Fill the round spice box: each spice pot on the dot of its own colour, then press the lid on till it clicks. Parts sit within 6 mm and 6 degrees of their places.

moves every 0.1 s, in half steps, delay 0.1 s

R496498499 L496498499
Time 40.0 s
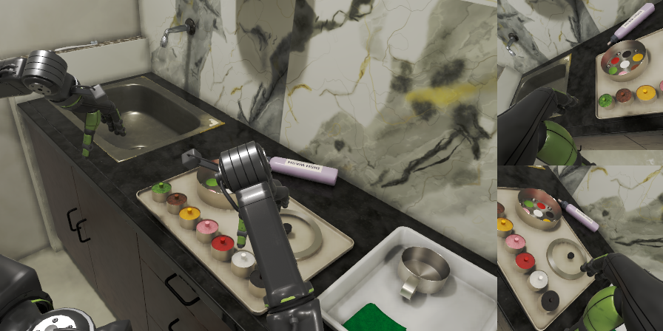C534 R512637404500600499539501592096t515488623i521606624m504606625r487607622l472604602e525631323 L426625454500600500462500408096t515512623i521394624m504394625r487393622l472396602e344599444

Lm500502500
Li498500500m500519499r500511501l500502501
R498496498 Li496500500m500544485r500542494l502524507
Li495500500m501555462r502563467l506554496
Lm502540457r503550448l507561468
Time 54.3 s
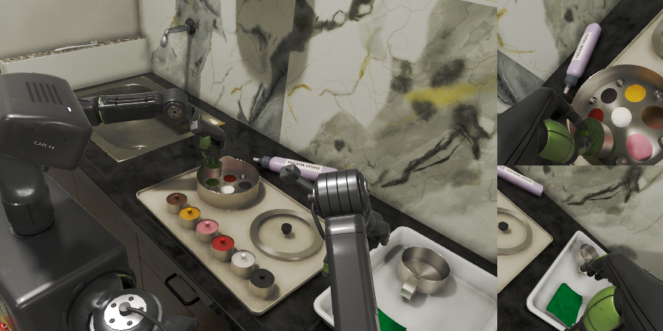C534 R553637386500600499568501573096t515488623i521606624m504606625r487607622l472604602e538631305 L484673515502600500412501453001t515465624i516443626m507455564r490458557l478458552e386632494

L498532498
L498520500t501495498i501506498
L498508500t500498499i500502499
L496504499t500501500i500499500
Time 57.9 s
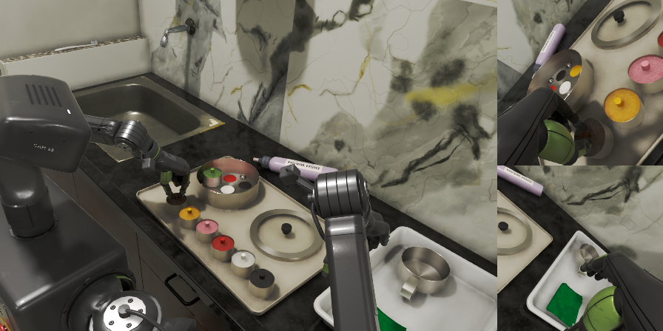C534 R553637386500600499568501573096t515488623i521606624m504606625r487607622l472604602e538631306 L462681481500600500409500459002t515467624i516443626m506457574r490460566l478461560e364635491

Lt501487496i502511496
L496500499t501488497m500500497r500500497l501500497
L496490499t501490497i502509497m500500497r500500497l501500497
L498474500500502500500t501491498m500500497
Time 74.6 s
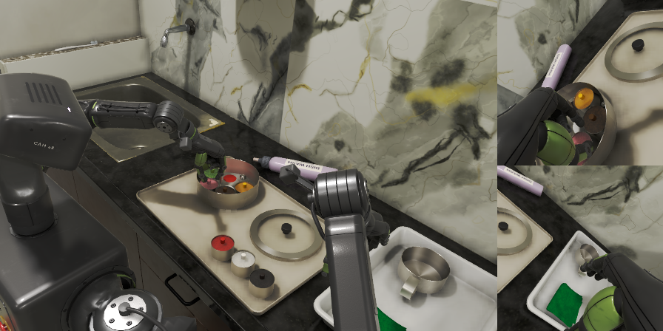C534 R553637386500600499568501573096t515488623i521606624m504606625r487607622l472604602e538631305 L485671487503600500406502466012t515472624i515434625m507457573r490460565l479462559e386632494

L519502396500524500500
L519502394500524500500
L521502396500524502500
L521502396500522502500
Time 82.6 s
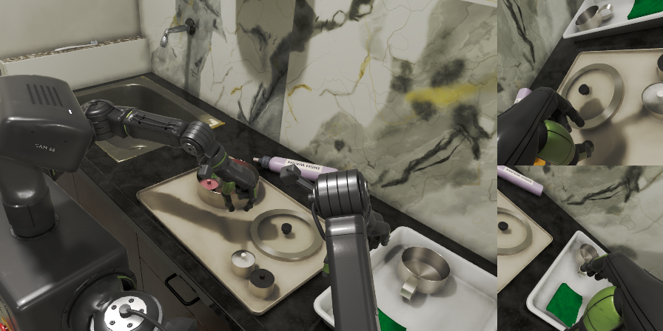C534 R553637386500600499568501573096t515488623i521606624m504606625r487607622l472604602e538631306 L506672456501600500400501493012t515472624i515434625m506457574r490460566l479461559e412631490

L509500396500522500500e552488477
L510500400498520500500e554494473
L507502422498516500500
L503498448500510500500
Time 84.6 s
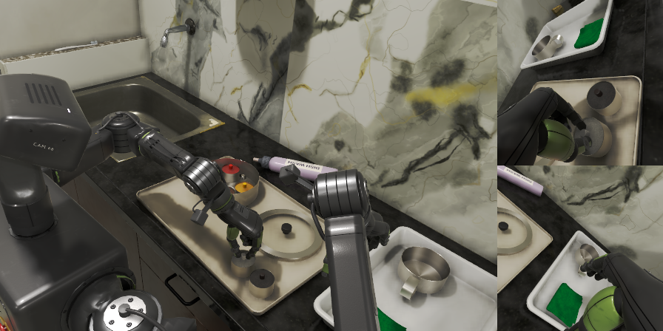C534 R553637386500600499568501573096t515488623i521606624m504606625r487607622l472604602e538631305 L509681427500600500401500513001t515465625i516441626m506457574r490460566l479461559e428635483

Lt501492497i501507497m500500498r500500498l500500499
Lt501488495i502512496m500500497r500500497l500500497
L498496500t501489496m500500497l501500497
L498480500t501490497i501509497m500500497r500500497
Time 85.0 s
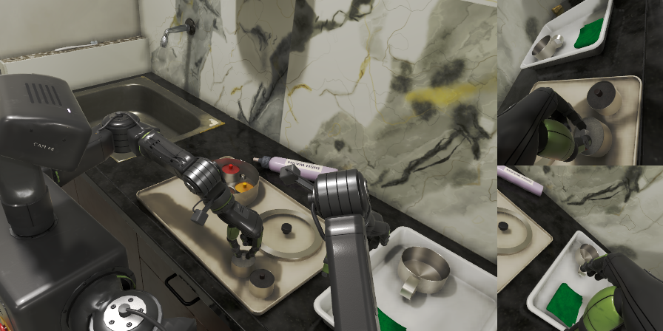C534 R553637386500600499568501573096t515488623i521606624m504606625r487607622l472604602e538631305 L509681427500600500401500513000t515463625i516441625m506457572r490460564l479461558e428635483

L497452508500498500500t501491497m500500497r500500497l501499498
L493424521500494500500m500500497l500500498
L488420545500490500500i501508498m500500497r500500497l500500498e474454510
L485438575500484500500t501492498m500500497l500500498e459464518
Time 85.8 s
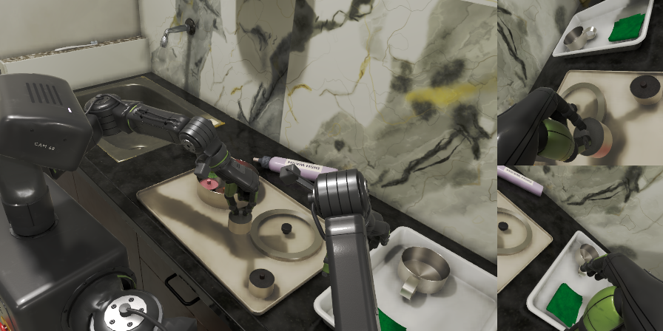C534 R553637386500600499568501573096t515488623i521606624m504606625r487607622l472604602e538631305 L506663448500600500400500497000t515464625i516442626m507456565r490459558l479460553e416625488

L479498606500480500500i501507497r499498499
L481498606502480500500e456500512
L481500606502480500500i501507498
L479498606500480500500
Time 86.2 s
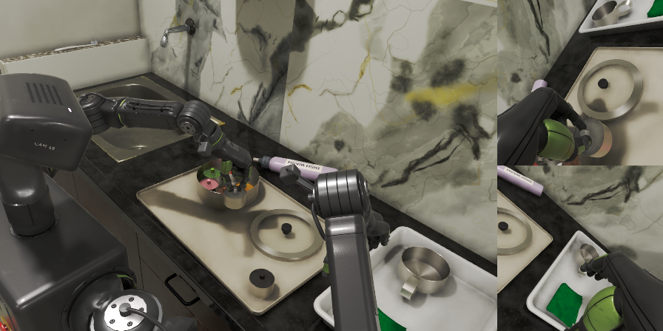C534 R553637386500600499568501573096t515488623i521606624m504606625r487607622l472604602e538631305 L502663472500600499402500482000t515464625i516442625m507455564r490458557l478459552e406627491

L479498604500480500500
L480498608502480498500
L483500592502482498500
L486498569500486500500
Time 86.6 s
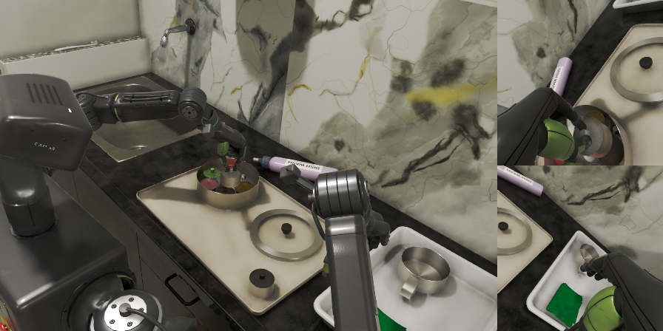C534 R553637386500600499568501573096t515488623i521606624m504606625r487607622l472604602e538631305 L498663495500600500405500468000t515463625i516441626m507455564r490457557l478459552e399629493

L490496541500492500500
hold
L498498502
hold
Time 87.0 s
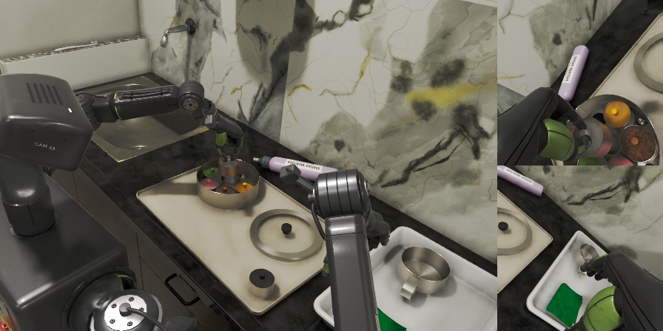C534 R553637386500600499568501573096t515488623i521606624m504606625r487607622l472604602e538631305 L496663506500600499408500461000t515463625i516441626m507455564r490457557l478459552e398629493

hold
L498508500e500498500
L498522500e498504500
Re501500504 L496536499
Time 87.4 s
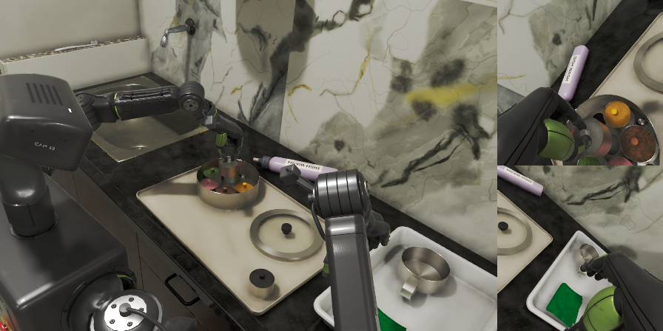C534 R553637386500600499568501573096t515488623i521606624m504606625r487607622l472604602e538631305 L496664506500600500408500461000t515463625i516441626m507455564r490457557l478459552e398629493

L496546499498500498500
L498546500
L496548499
L496532499
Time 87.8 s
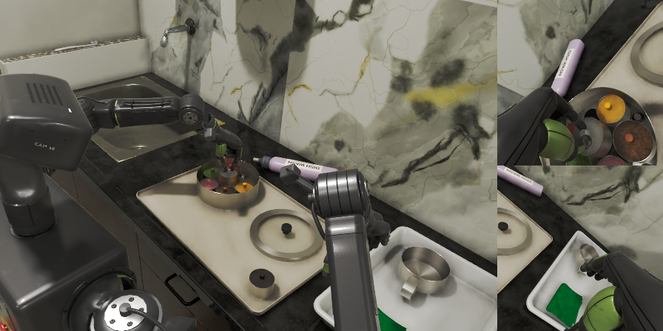C534 R553637386500600499568501573096t515488623i521606624m504606625r487607622l472604602e538631305 L496674506501600499408500461000t515463625i516441626m507455564r490457557l478459552e397633493

L498520500t500494498i501506498
L498508500t500498499i500502499
L498502500t500501500i500499500
Lt500503500i499497500
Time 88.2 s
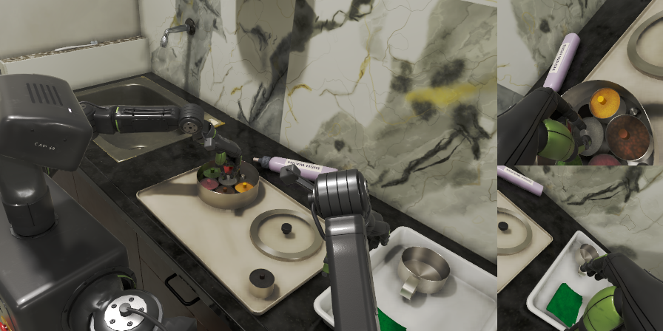C534 R553637386500600499568501573096t515488623i521606624m504606625r487607622l472604602e538631305 L496680506501600499408500461001t515464625i516441626m507455564r490457557l478459552e397636493

Lt500505500i499495500
Lt500506500i499494500m500499503r500500503l500500502
Li500497500m500499504r500500504l500500503
L498496500t501502500m500501506r500501504l500501504
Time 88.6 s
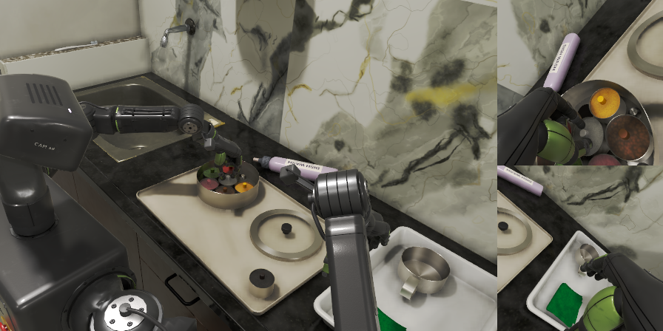C534 R553637386500600499568501573096t515488623i521606624m504606625r487607622l472604602e538631305 L496680506501600499408500461008t514469625i515436626m507455565r490457557l478459552e397636493

L498480500i500501500m499501504r500503504l501502505
L499462494t501501500i500499500r500502504l501502503
L505456464m500500502l501501503
L514462429500502500500t500501500m500500502r500500502
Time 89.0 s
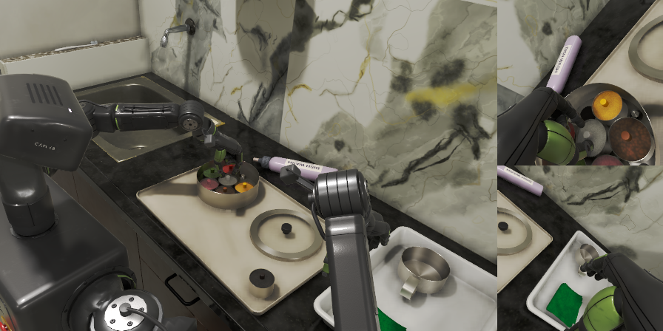C534 R553637386500600499568501573096t515488623i521606624m504606625r487607622l472604602e538631305 L496676505501600499408500461010t515471625i515435626m506456570r490460563l479461558e397634493

L521476408500510502500m500500502r500500502
L525490398500518502500m500500502
L525500398500522500500e533492493
L523502398500522500500m500500502
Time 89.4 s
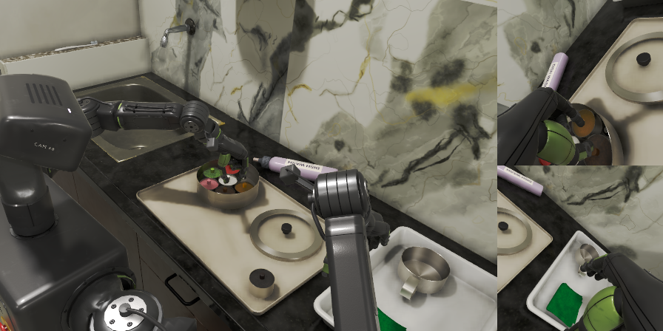C534 R553637386500600499568501573096t515488623i521606624m504606625r487607622l472604602e538631305 L501671487500600499405500468012t515472625i515434626m506456573r490460566l479461559e402632492

L521500396500522500500
L523500396500524500500
L523502398500524500500
L523502396500522500500
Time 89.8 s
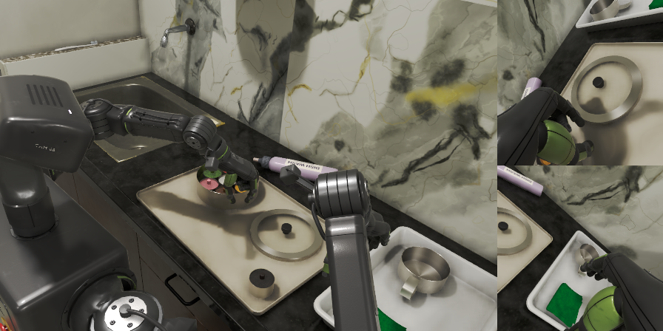C534 R553637386500600499568501573096t515488623i521606624m504606625r487607622l472604602e538631306 L506671465500600500401500485012t515472625i515434626m506456574r490460566l479461559e411631490

L523500398500522500500e554494477
L523500396500522500500e559494472
L523500398500522498500e559496468
L523502398498522498500
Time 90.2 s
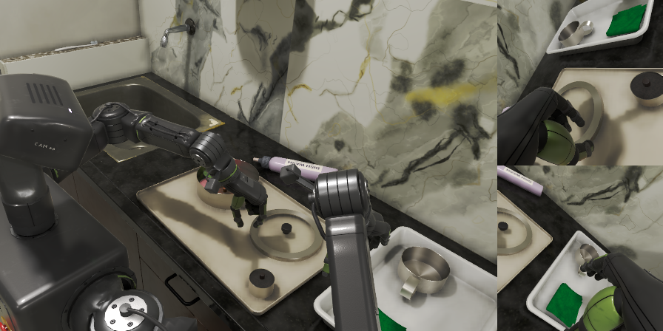C534 R553637386500600499568501573096t515488623i521606624m504606625r487607622l472604602e538631305 L512672442499600500400499502012t515472625i515434626m506456574r490460566l479461559e424630485

L525500398498522500500
L522500402500522500500
L517498424500518500500
L510498447500512500500
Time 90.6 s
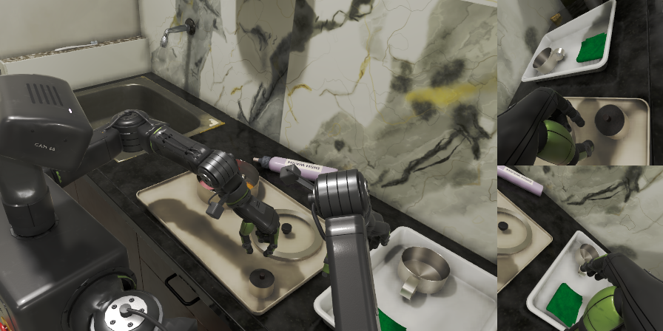C534 R553637386500600499568501573096t515488623i521606624m504606625r487607622l472604602e538631306 L518673420499600500402499518012t515472625i515434626m506456574r490460566l479461559e437630476

L504498474
L499498494
hold
hold
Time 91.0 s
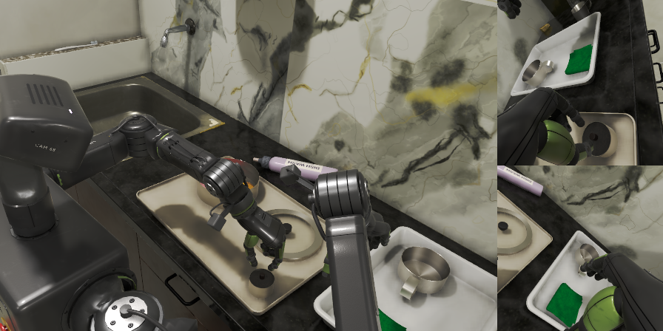C534 R553637386500600499568501573096t515488623i521606624m504606625r487607622l472604602e539631306 L519673412499600500403499524012t515472625i515434626m506456574r490460566l479461559e441630472

hold
hold
L500516500500500498500
L502532500t499494500i500506500
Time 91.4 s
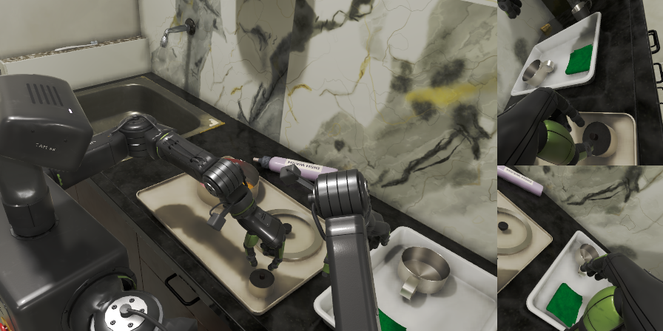C534 R553637386500600499568501573096t515488623i521606624m504606625r487607622l472604602e538631306 L520673413500600500403499524012t515472625i515434626m506456574r490460566l479461559e441630472

L500534500498500498500e502516498
Re499500496 L498530500t500494500i500506500
L496518501t501495500i501506500
L496508499t500495500i501506500
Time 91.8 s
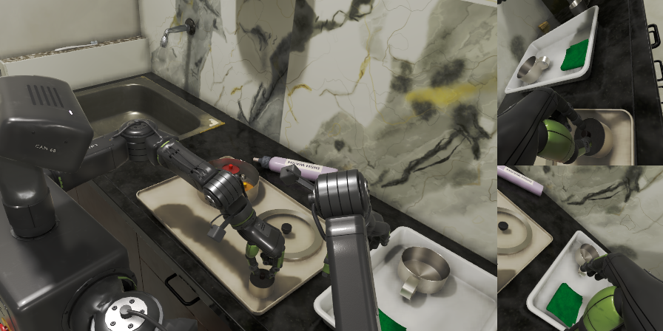C534 R553637386500600499568501573096t515488623i521606624m504606625r487607622l472604602e539631306 L520680413501600500403501524003t515466625i515440626m506456575r490460566l479461559e441634472

Lt500498499i500503499
Lt500494498i501506498m500500499r500500499
Lt501490496i502510496m500500497r500500497l500500498
L496504499t501488496i502513496l501500497
Li502512496m500500497r500500497
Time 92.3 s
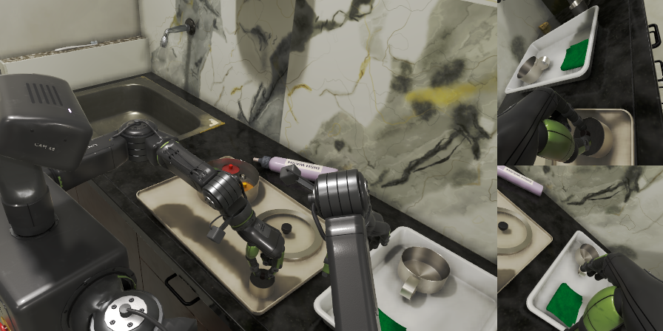C534 R553637386500600499568501573096t515488623i521606624m504606625r487607622l472604602e538631306 L520681413501600500403501524000t515464624i516442626m506456573r490460564l479461558e441634473

Lt501488496m500500497r500500497l501499497
L496502499i502511496m500500497
L496488499t501490497i502510497m500500497r500500497l500500498
L496470501i501509497m500500497r500499497l500500498
L496440512500498500500t501491497m500500497l500500498
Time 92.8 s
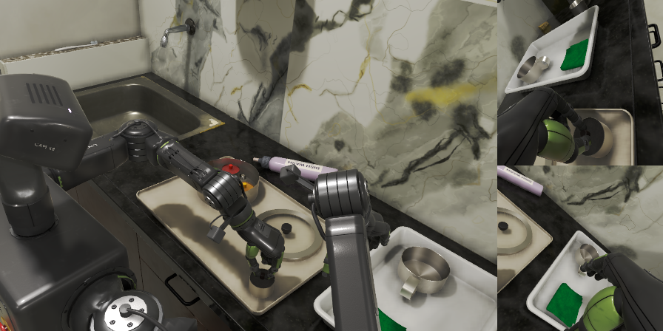C534 R553637386500600499568501573096t515488623i521606624m504606625r487607622l472604602e538631306 L520680413501600500403501524000t515464624i516443626m506456569r490460560l479460555e441634473

L494420529502496500500i501509497m500500497r500499498l500499498
L490426557502490500500t501492498i501508497m500500497r500499498
L488448583500484500500l500499499
L488470599498482500500r500498499
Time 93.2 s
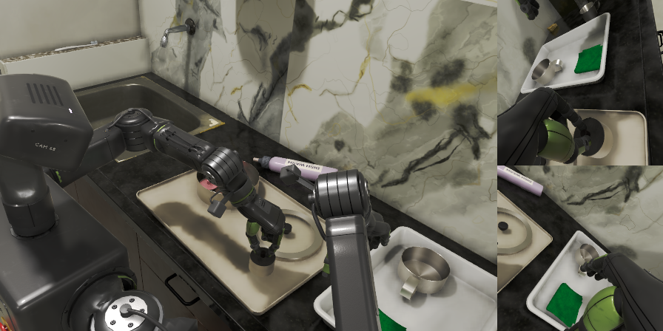C534 R553637386500600499568501573096t515488623i521606624m504606625r487607622l472604602e538631306 L519667419500600501402500520000t515464624i516442626m507456565r490459557l478459552e438627475

L487486605500482500500
L487494603500482500500
L487498603500480500500e456500526
L487498603500480500500i501507498
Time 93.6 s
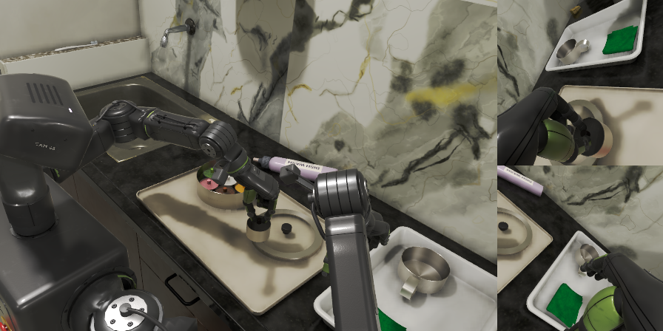C534 R553637386500600499568501573096t515488623i521606624m504606625r487607622l472604602e538631306 L517663442501600500400501506000t515464625i516442625m507456564r490457556l478459552e427627482

L487498605502482500500
L487498605502482500500
L487498605500482500500
L485498603500482500500
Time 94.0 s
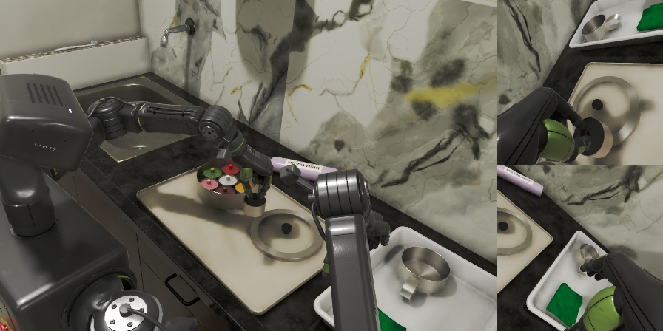C534 R553637386500600499568501573096t515488623i521606624m504606625r487607622l472604602e538631305 L515663465500600500400500491000t515464624i516442626m507456564r490457556l478459552e419628487

L485498603502482498500
L487498603502482498500e485496506
L487498605500480500500
L487496603500480500500
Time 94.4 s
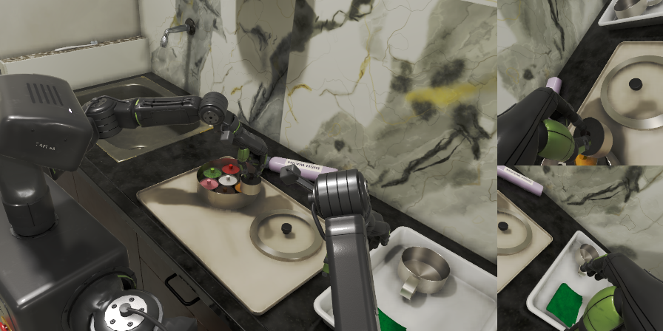C534 R553637386500600499568501573096t515488623i521606624m504606625r487607622l472604602e538631305 L512663488500600500402501478000t515464624i516442626m507456564r490457557l478459552e413628489

L488498599500482500500
L489498577502486500500
L490498553502490498500
L494496525
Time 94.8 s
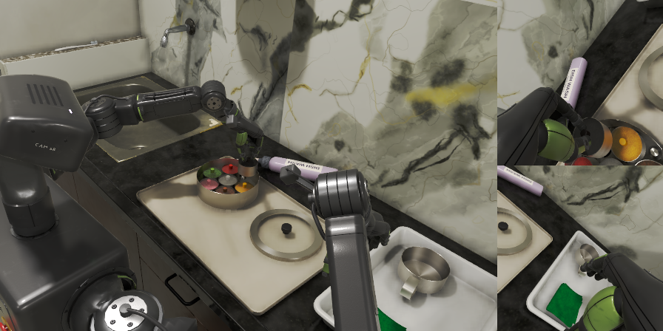C534 R553637386500600499568501573096t515488623i521606624m504606625r487607622l472604602e538631305 L510663509500600500406500465000t515464624i516442626m507456564r490457557l478459552e413629489

hold
L498498500
hold
L498500500
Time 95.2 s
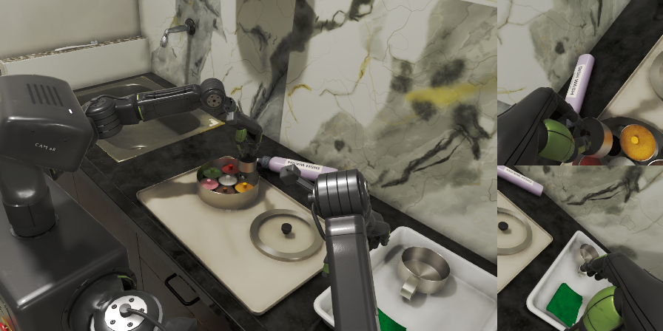C534 R553637386500600499568501573096t515488623i521606624m504606625r487607622l472604602e538631305 L510663512501600501407501463000t515464624i516442626m507456564r490457557l478459552e413629489

L498510502498500500500
L496522501
L496538501
L496548501
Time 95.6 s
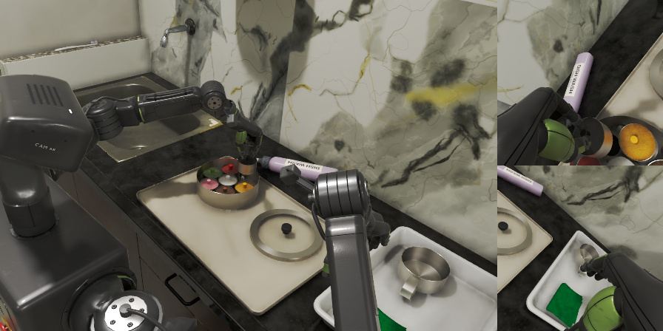C534 R553637386500600499568501573096t515488623i521606624m504606625r487607622l472604602e538631305 L510666512501600500407500463000t515464624i516442626m507456564r490457557l478459552e413631489

L498552500498500498500e495524503
L498546498e500520502
L496534499e500512502
L496520499500500500500t501494498i501506498e498506500
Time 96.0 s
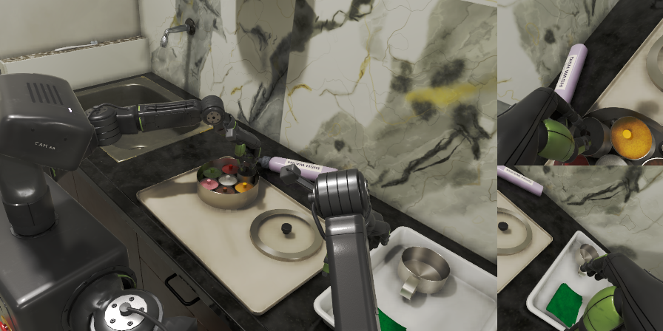C534 R553637386500600499568501573096t515488623i521606624m504606625r487607622l472604602e538631305 L510677512501600499407501463000t515464624i516442626m507456564r490457557l478459552e412636490

L496508499t500498499i500502499e502504500
Re500498500 L498502500t500501500i500499500e504506499
Lt500503500i499496500
Lt500505500i499495500
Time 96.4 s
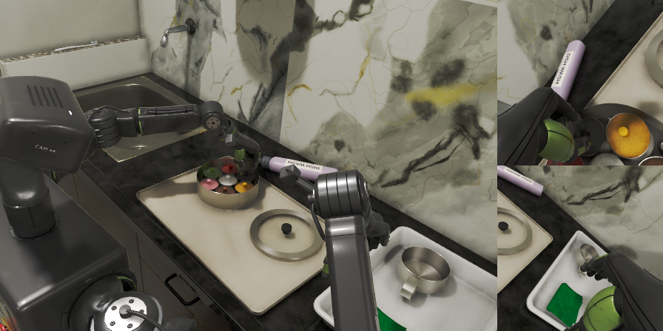C534 R553637386500600499568501573096t515488623i521606624m504606625r487607622l472604602e538631306 L510680512501600499407501463002t515465624i516441626m507456564r490457557l478459552e412637490

Lt500506500i499494500m500499503r500501502l500501502
Lt500506500i499494500m500500504r500502506l501502505
L496498499t500505500i499495500r500502506
L496484499t501504500m500502505r500501503
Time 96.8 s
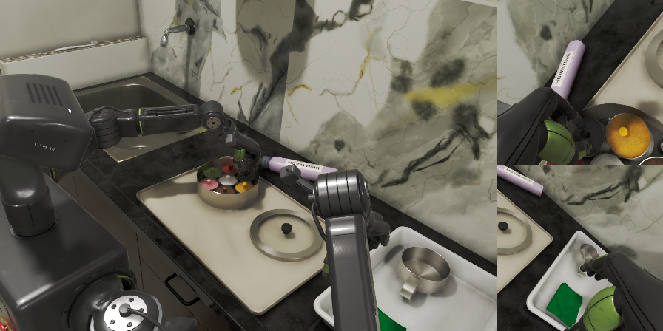C534 R553637386500600499568501573096t515488623i521606624m504606625r487607622l472604602e538631305 L510680513501600499407501464009t515470624i515437625m507455566r490458559l478460554e412637490

L501466494t501509500i500490500r500500502l500500502
L515458468500504500500t500510500i500489500m500501504r500500502
L529466436500508500500i500492500l500500502
L540484415502514500500t500503500i500497500m500499503r500500502l500500502
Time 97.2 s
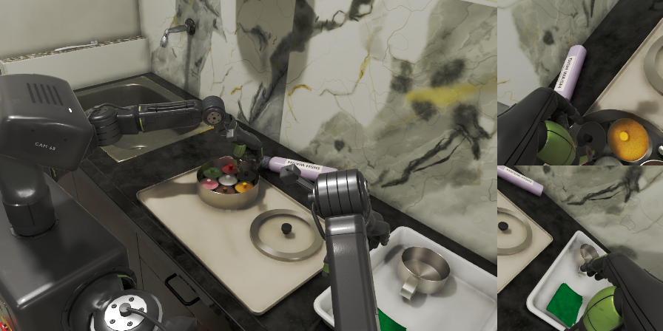C534 R553637386500600499568501573096t515488623i521606624m504606625r487607622l472604602e538631305 L511675510501600499407501464021t515478624i515427625m507457572r490459563l479461558e413635490

L546500408502516500500e539494483
L546510406500518500500i500501500r500500502
L543510409500518500500
L544510407500518500500
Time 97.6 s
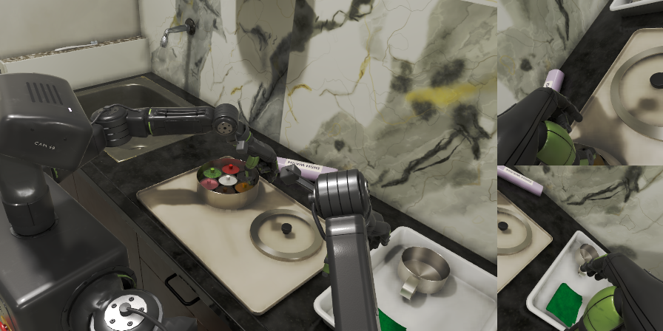C534 R553637386500600499568501573096t515488623i521606624m504606625r487607622l472604602e538631305 L521674490501600500403501476026t515481624i515424625m507456574r490459566l478461559e421633486

L546508406500520500500
L546508408500520500500e555502466
L541508411500518500500e551500465
L532506432500512500500e541502469
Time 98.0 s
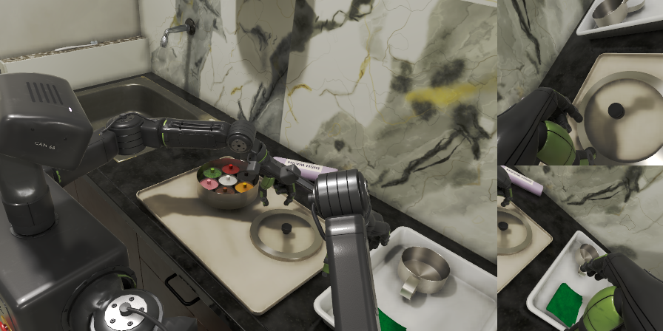C534 R553637386500600499568501573096t515488623i521606624m504606625r487607622l472604602e538631305 L532677470500600500401500490026t515481624i515425625m507456574r490459566l478461560e432635480

L521504454500508500500e532504476
L509500477e516500486
L499498494500502498500
hold
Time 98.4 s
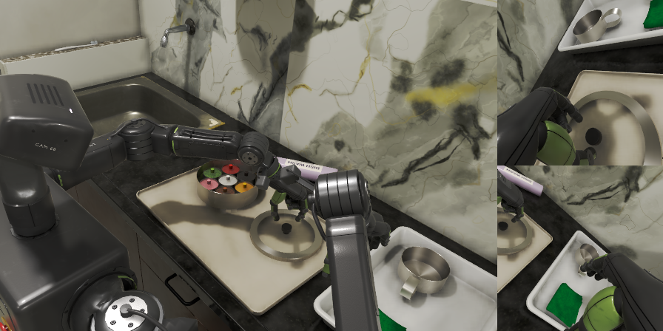C534 R553637386500600499568501573096t515488623i521606624m504606625r487607622l472604602e538631305 L537678459499600500400499497026t515481624i515425625m507456574r490459566l478461560e439635475

hold
hold
hold
L500510500
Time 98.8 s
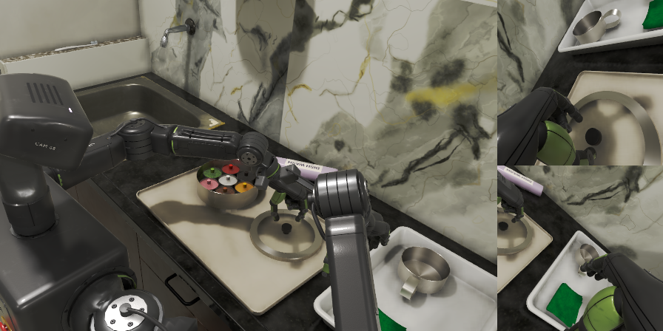C534 R553637386500600499568501573096t515488623i521606624m504606625r487607622l472604602e538631305 L537678459500600500400500497026t515481624i515425625m507456574r490459566l478461560e438635475

L502522502
L500530502
L498532500t500496500i500504500
L498528500
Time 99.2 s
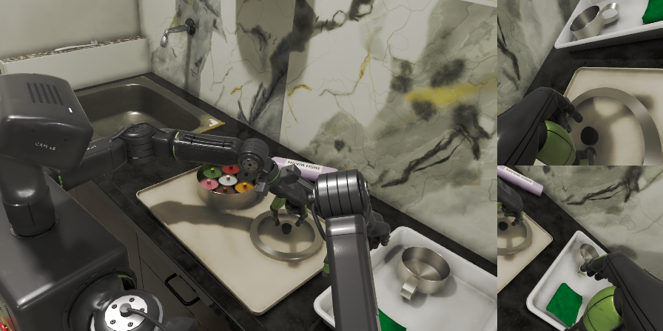C534 R553637386500600499568501573096t515488623i521606624m504606625r487607622l472604602e538631305 L538683459500600500400500497026t515481624i515425625m507456574r490459566l478461560e439637474

L498518500500500500500t500496500i500505500
L498508500t500496500i500504500
Li500504500
Lt500497500i500504500
